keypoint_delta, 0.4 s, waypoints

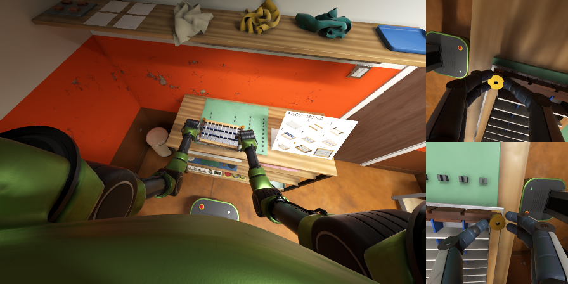R 186 904 433, 0 100 -9, -4 -9 -100, 30, tips 0 -24 145, 12 23 146, -12 23 147. L -112 907 506, 0 100 -9, 7 9 99, 16, tips 0 18 145, 12 -15 147, -12 -16 147. Base. Camera 1789, 0 89 46, 100 0 0

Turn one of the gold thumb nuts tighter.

R508501498507498481467500523t500507500i500493500m500492500 L494493499491501504537500501t500504500i500496500m500496500 B500500499
